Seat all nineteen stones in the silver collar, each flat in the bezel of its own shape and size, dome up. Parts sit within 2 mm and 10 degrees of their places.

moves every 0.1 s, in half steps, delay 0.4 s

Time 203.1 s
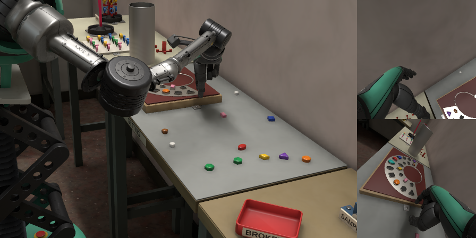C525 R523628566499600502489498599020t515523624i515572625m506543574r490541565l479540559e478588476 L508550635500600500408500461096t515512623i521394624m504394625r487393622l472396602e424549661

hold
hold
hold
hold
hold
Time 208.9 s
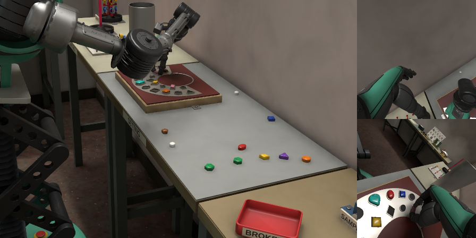C525 R488631621498600501426498567007t515530625i515560626m506544568r490541561l479540555e481589529 L508550635500600500408500461096t515512623i521394624m504394625r487393622l472396602e424549661

R528474489504506495500i499508499m500500502r500500502l500500502
R556474479508512490500t499498499m500499503l500499503
R581480469511516487500i500502500m500499503r500500502
R596486463514518486500m500500502r500500502l500499502
R599492462514520486500t500501500m500500502r500500502
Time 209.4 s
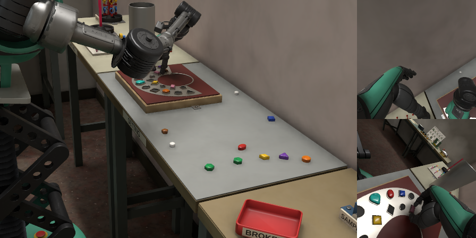C525 R490630620499600501427499568014t516525625i515565626m506544569r490541562l479540555e481588529 L508550635500600500408500461096t515512623i521394624m504394625r487393622l472396602e424549661

R599498462512520485500l500500501
R598498463511520483500m500501502r500499501
R598500463511520483500
R598502463511520483500l501500501e507492472
R598508463511520483500
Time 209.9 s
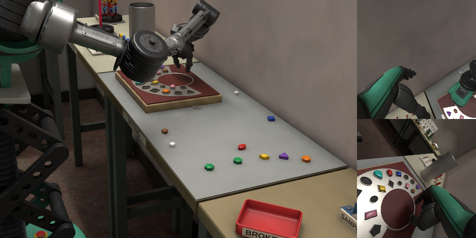C525 R512626613511599511438498578016t515525624i515569626m506543573r490541565l478539559e484587519 L508550635500600500408500461096t515512623i521394624m504394625r488393622l472396602e424549661

R597514465509520482500
R587526470508518484500
R570536474508514486500
R545542483504510491500
R520538493
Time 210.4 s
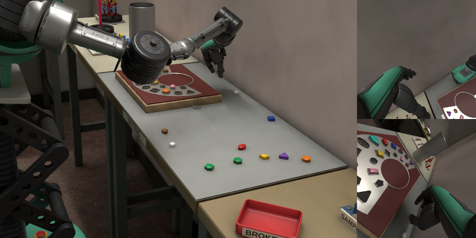C525 R537627604527595517452498588016t515525624i515569626m507544574r490540566l479539560e486586513 L508550635500600500408500461096t515512623i521394624m504394625r487393622l472396602e424549661

R504522500
R499508502501500498500
hold
hold
hold
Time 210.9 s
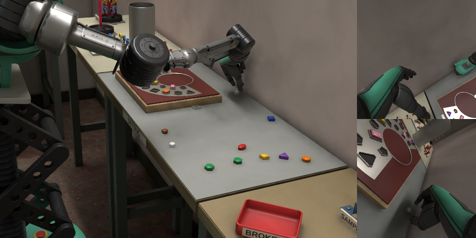C525 R551635599536592517460498592016t515525624i515569626m507544574r490540566l479539560e485587514 L508550635500600500408500461096t515512623i521394624m504394625r487393622l472396602e424549661

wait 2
R499508497t500504500i500495500
R497516497
R497520497i500494500
R498514499t500503500i500494500
R500506500t500503500i501494500
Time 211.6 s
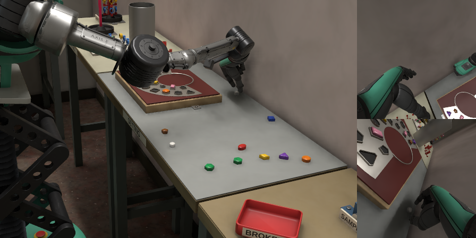C525 R551636600537591518460498592016t515525624i515569626m507544574r490540566l479539560e485588514 L508550635500600500408500461096t515512623i521394624m504394625r488393622l472396602e424549661

Ri501494500
Rt501504500i501494500
Rt500504500i500494500
R501498498t500504500i501493499
R498480499i501495498m500500499l500500499
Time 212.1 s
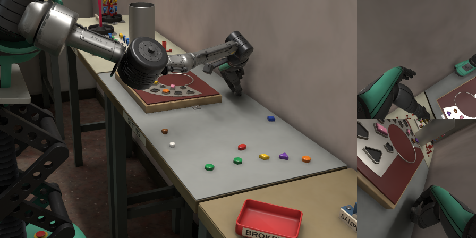C525 R550640599537591518460498592007t515530624i516560626m507544574r490540566l479539560e484589514 L508550635500600500408500461096t515512623i521394624m504394625r488393622l472396602e424549661

R493456502t501504499i501495498m500500497r500501498l500500498
R472432506500502500500t501505498r500500497l500500497
R446424511i500497499m500500497r500500497e508488454
R419440515500504500500m500500497r500500497l500501498
R401462521500506500500t500505499i500496499r500501498l500501498
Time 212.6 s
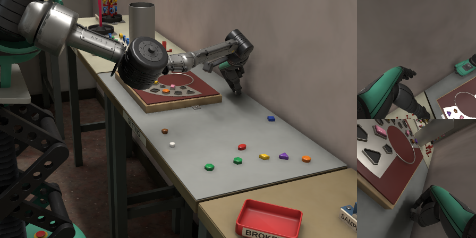C525 R550637599537591518460498592004t514531625i516555626m507544574r490540566l479539559e484589513 L508550635500600500408500461096t515512623i521394624m504394625r487393622l472396602e424549661

R391484526499506502500
R388494527499506502500
R386502526499506502500
R387506524500506500500
R389508525500506500500
